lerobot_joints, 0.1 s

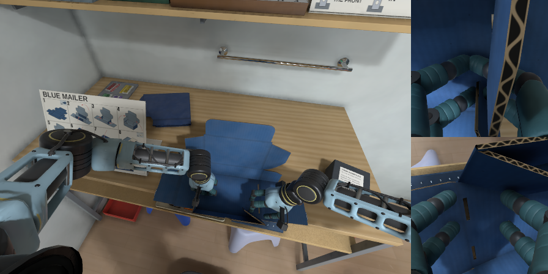R joints 62 50 -98 106 76 -49 -33, 397 -107 863, 1 37 -93, 0 93 38, 41, tips 19 -30 131, 19 28 131, -19 30 131, -19 -30 131. L joints 63 34 -99 101 52 -69 -14, 429 99 846, 17 -1 -99, 1 100 -1, 0, tips 18 -4 126, 19 -14 126, -19 -6 126, -19 11 128. Torso joints 799. Base. Camera 128 19 1496, 64 15 -75, 24 -97 0
{"right_j1.pos": 62.3, "right_j2.pos": 49.5, "right_j3.pos": -97.6, "right_j4.pos": 106.1, "right_j5.pos": 75.6, "right_j6.pos": -49.1, "right_j7.pos": -33.2, "right_grip.pos": 37, "right_thumb_x.pos": 18.5, "right_thumb_y.pos": -29.6, "right_thumb_z.pos": 131.0, "right_index_x.pos": 18.6, "right_index_y.pos": 27.9, "right_index_z.pos": 130.9, "right_middle_x.pos": -18.6, "right_middle_y.pos": 29.8, "right_middle_z.pos": 131.0, "right_ring_x.pos": -18.6, "right_ring_y.pos": -29.5, "right_ring_z.pos": 131.3, "left_j1.pos": 62.8, "left_j2.pos": 33.9, "left_j3.pos": -98.9, "left_j4.pos": 100.6, "left_j5.pos": 52.3, "left_j6.pos": -68.5, "left_j7.pos": -14.0, "left_grip.pos": 0, "left_thumb_x.pos": 18.5, "left_thumb_y.pos": -3.7, "left_thumb_z.pos": 125.8, "left_index_x.pos": 18.6, "left_index_y.pos": -14.2, "left_index_z.pos": 126.0, "left_middle_x.pos": -18.6, "left_middle_y.pos": -5.8, "left_middle_z.pos": 125.7, "left_ring_x.pos": -18.6, "left_ring_y.pos": 11.0, "left_ring_z.pos": 128.2, "t1.pos": 798.8, "forward.pos": 0.0, "left.pos": 0.0, "turn_left.pos": 0.0}

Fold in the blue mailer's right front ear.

{"right_j1.pos": 61.9, "right_j2.pos": 49.7, "right_j3.pos": -97.4, "right_j4.pos": 106.6, "right_j5.pos": 75.1, "right_j6.pos": -49.0, "right_j7.pos": -32.4, "right_grip.pos": 43, "right_thumb_x.pos": 18.5, "right_thumb_y.pos": -29.6, "right_thumb_z.pos": 131.8, "right_index_x.pos": 18.6, "right_index_y.pos": 34.2, "right_index_z.pos": 131.4, "right_middle_x.pos": -18.6, "right_middle_y.pos": 29.6, "right_middle_z.pos": 130.4, "right_ring_x.pos": -18.6, "right_ring_y.pos": -29.7, "right_ring_z.pos": 131.3, "left_j1.pos": 62.1, "left_j2.pos": 33.3, "left_j3.pos": -99.6, "left_j4.pos": 99.6, "left_j5.pos": 51.0, "left_j6.pos": -68.0, "left_j7.pos": -13.7, "left_grip.pos": 0, "left_thumb_x.pos": 18.9, "left_thumb_y.pos": -9.1, "left_thumb_z.pos": 122.6, "left_index_x.pos": 18.6, "left_index_y.pos": -11.0, "left_index_z.pos": 126.0, "left_middle_x.pos": -18.6, "left_middle_y.pos": -2.4, "left_middle_z.pos": 124.1, "left_ring_x.pos": -18.6, "left_ring_y.pos": 5.0, "left_ring_z.pos": 126.2, "t1.pos": 798.0, "forward.pos": 0.0, "left.pos": -0.2, "turn_left.pos": 0.0}
